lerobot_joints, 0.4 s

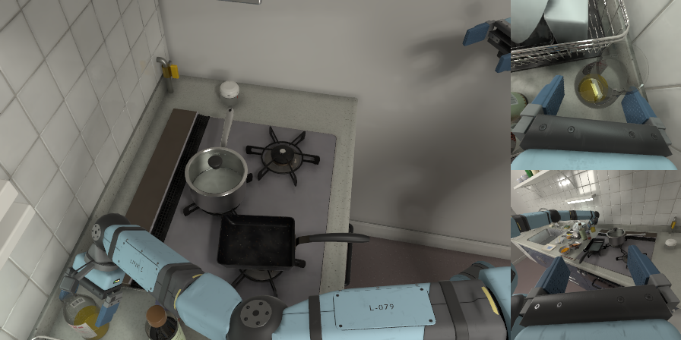R joints 30 22 -17 128 -97 63 -18, 482 -92 412, 21 97 -7, 98 -22 -4, 94. L joints 68 58 -87 44 48 -83 -70, 587 856 100, -29 65 -71, 91 40 0, 94. Torso joints 380. Camera 124 743 975, 51 -34 -79, -56 -83 0
{"right_j1.pos": 30.3, "right_j2.pos": 21.6, "right_j3.pos": -16.9, "right_j4.pos": 127.9, "right_j5.pos": -96.6, "right_j6.pos": 62.6, "right_j7.pos": -17.6, "right_grip.pos": 100, "left_j1.pos": 68.1, "left_j2.pos": 57.5, "left_j3.pos": -86.7, "left_j4.pos": 43.6, "left_j5.pos": 48.3, "left_j6.pos": -83.0, "left_j7.pos": -70.3, "left_grip.pos": 100, "t1.pos": 379.8}

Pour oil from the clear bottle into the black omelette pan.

{"right_j1.pos": 30.3, "right_j2.pos": 21.6, "right_j3.pos": -17.0, "right_j4.pos": 127.9, "right_j5.pos": -96.6, "right_j6.pos": 62.6, "right_j7.pos": -17.6, "right_grip.pos": 100, "left_j1.pos": 67.2, "left_j2.pos": 57.1, "left_j3.pos": -86.6, "left_j4.pos": 41.9, "left_j5.pos": 48.5, "left_j6.pos": -81.4, "left_j7.pos": -70.8, "left_grip.pos": 100, "t1.pos": 379.8}
